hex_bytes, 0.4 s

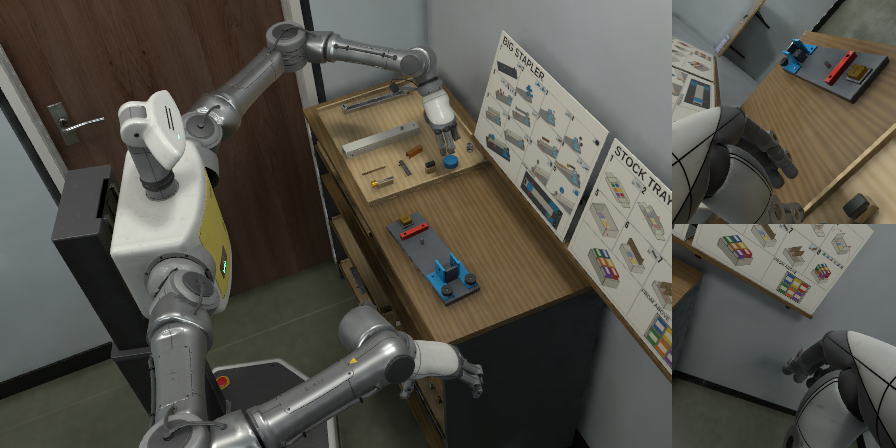R 30 1174 694, 0 100 0, 100 0 8, 104, tips 9 -10 133, 25 112 135, 7 113 135, -11 113 131. L 115 1320 1496, 16 99 3, -25 2 97, 23, tips 15 -31 134, 26 -70 135, 7 -70 135, -11 -43 71. Base. Camera 1428, -10 72 68, 99 13 0

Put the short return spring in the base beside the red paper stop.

8067FF7FD800800800000800800800800800800800800800800800800543B758BB8037148ADC67800800800800800800800800800800800800800800800
